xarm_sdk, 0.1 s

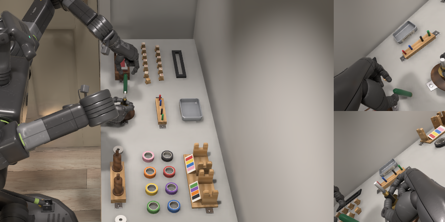R 451 158 56, 50 82 -26, 85 -52 0, 3, tips 18 34 106, 18 58 108, 6 45 63, -10 41 57, -22 42 51. L 457 270 109, -3 4 -100, -100 -2 3, 17, tips 15 -24 124, 15 -69 125, 6 -43 74, -10 -41 66, -21 -39 59. Base. Camera 407 -1275 1343, 10 73 -68, 99 -8 6
right.set_servo_cartesian([450.7, 158.2, 56.3, -179.7, -74.9, 58.3])
right.set_gripper_position(23)
right.move_thumb(18.5, 33.7, 106.0)
right.move_index(18.4, 57.6, 107.8)
right.move_middle(6.3, 45.1, 62.8)
right.move_ring(-10.0, 41.4, 56.5)
right.move_little(-21.8, 41.8, 51.3)
left.set_servo_cartesian([456.6, 270.4, 108.9, 178.5, 2.4, -89.0])
left.set_gripper_position(150)
left.move_thumb(15.1, -24.3, 123.9)
left.move_index(14.9, -69.3, 125.3)
left.move_middle(6.2, -43.1, 73.9)
left.move_ring(-10.0, -40.5, 66.1)
left.move_little(-21.0, -38.8, 59.2)
base.move(0.0, 0.0, 0.0)

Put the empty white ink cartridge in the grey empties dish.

right.set_servo_cartesian([450.9, 158.6, 55.2, -179.4, -74.9, 58.1])
right.set_gripper_position(0)
right.move_thumb(18.5, 42.5, 102.5)
right.move_index(20.6, 48.9, 103.2)
right.move_middle(6.3, 44.7, 63.2)
right.move_ring(-10.0, 41.9, 56.0)
right.move_little(-21.5, 41.8, 51.1)
left.set_servo_cartesian([456.1, 270.6, 125.1, 178.4, 2.4, -89.1])
left.set_gripper_position(152)
left.move_thumb(14.6, -24.2, 123.9)
left.move_index(15.3, -68.1, 125.3)
left.move_middle(6.1, -43.4, 74.0)
left.move_ring(-10.0, -40.6, 65.4)
left.move_little(-21.3, -38.8, 59.3)
base.move(0.0, 0.1, 0.0)
